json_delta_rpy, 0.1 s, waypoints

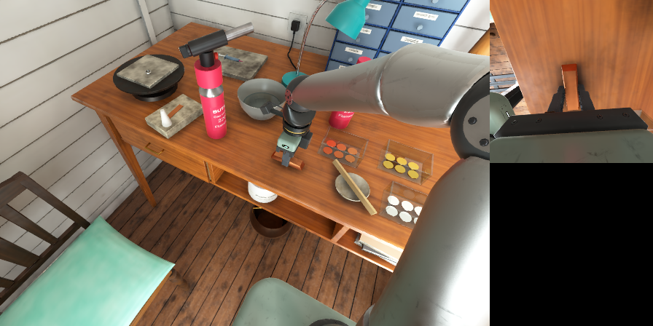R 426 275 17, 0 0 -100, 100 -2 0, 26. Camera -2 186 545, 53 29 -80, 48 -88 0

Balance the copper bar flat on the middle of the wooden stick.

{"arm": {"position": {"x": -0.1, "y": -5.8, "z": 40.8}, "rotation": {"roll": 0.3, "pitch": 0.0, "yaw": 0.1}, "grip": 0.15}}
